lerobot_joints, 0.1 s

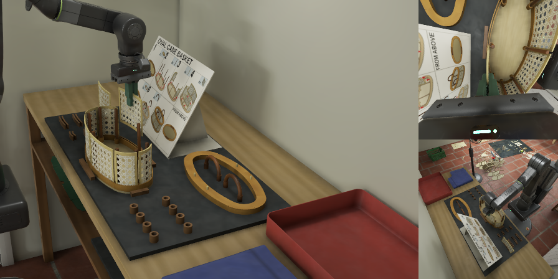R joints -3 24 84 0 71 84, 518 -40 181, 0 0 -100, -99 -16 0, 2. Torso joints 372. Base. Camera -58 -1510 824, 45 78 -44, 87 -49 4
{"j1.pos": -3.1, "j2.pos": 23.9, "j3.pos": 84.5, "j4.pos": 0.2, "j5.pos": 71.5, "j6.pos": 83.7, "grip.pos": 2, "t1.pos": 371.7, "forward.pos": 0.0, "left.pos": 0.0, "turn_left.pos": 0.0}

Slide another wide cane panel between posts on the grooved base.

{"j1.pos": -3.3, "j2.pos": 26.2, "j3.pos": 87.7, "j4.pos": 0.1, "j5.pos": 65.8, "j6.pos": 83.6, "grip.pos": 0, "t1.pos": 371.8, "forward.pos": -0.1, "left.pos": 0.2, "turn_left.pos": 0.0}
